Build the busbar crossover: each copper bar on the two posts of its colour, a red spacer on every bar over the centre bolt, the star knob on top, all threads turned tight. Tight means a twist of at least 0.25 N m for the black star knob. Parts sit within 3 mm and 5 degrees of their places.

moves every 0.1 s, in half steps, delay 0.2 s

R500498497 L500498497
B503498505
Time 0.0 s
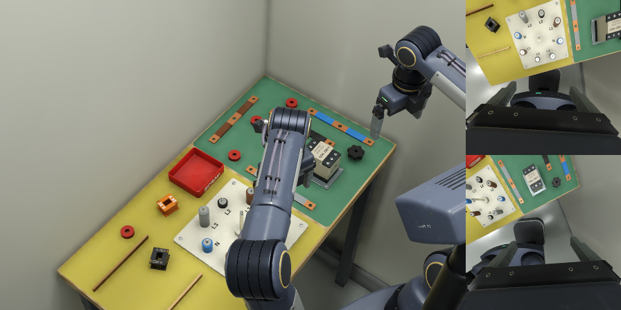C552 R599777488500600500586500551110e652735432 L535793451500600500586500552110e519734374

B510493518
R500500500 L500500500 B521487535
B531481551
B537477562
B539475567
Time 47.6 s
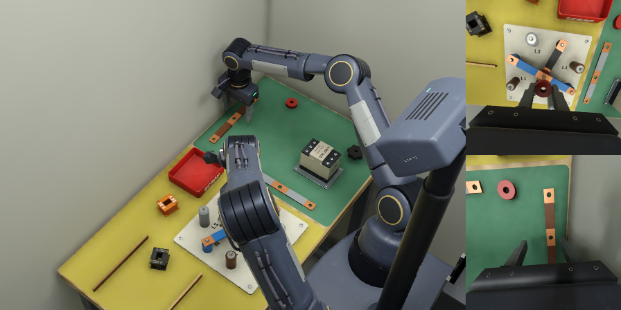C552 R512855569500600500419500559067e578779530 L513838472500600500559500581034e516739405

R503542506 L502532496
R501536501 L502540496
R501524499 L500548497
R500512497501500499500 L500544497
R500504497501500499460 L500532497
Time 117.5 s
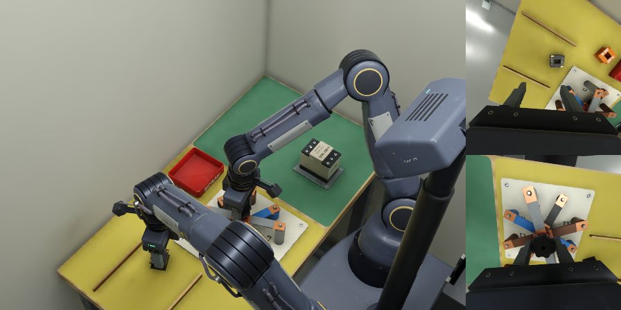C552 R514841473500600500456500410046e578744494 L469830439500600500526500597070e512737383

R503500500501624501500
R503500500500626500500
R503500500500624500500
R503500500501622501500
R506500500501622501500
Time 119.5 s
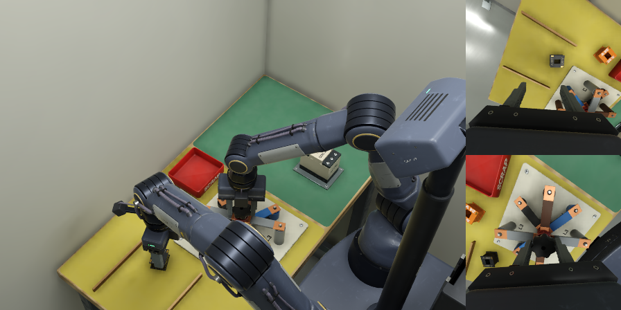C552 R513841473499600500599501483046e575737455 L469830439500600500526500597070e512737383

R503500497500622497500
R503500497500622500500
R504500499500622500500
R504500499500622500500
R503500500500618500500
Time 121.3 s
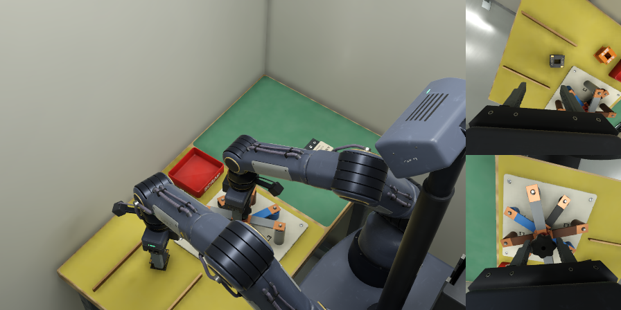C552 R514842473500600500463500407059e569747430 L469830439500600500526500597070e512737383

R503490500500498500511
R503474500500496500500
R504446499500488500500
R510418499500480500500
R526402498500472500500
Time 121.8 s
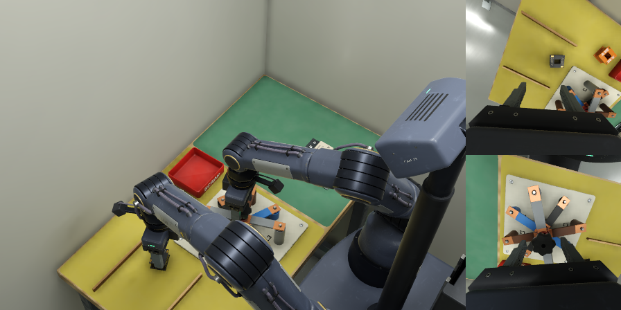C552 R514838473500600500465500406070e570746430 L469830439500600500526500597070e512737383

R551410494500468500500
R564426490500468500500
R561450490500474497500
R546470493500482497500
R527486497500490500500
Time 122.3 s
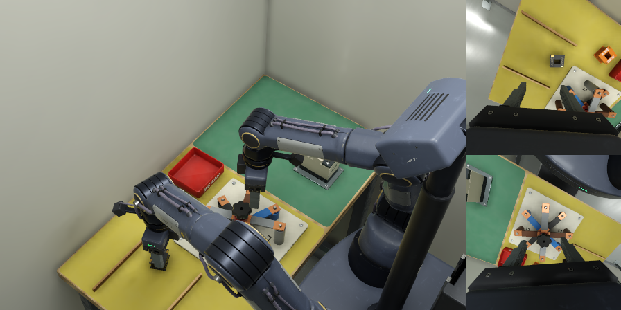C552 R524817471500600500490500401070e587737434 L469830439500600500526500597070e512737383

R513494499
R506498500500498500500
hold
hold
hold
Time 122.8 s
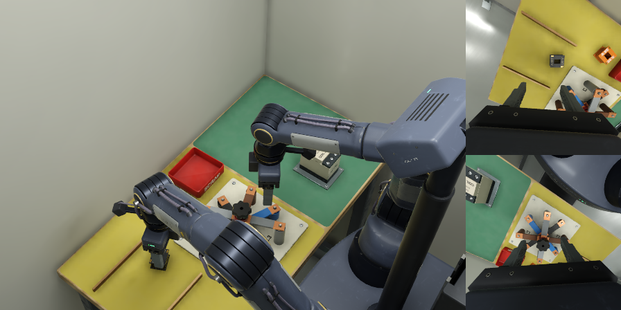C552 R528814471500600500497500400070e595734436 L469830439500600500526500597070e512737383

hold
hold
hold
hold
hold
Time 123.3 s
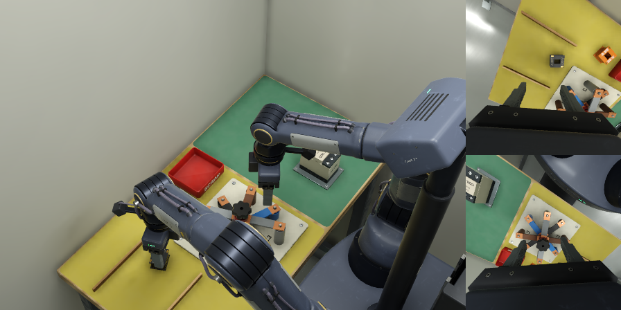C552 R528814471500600500497500400070e595734436 L469830439500600500526500597070e512737383

done
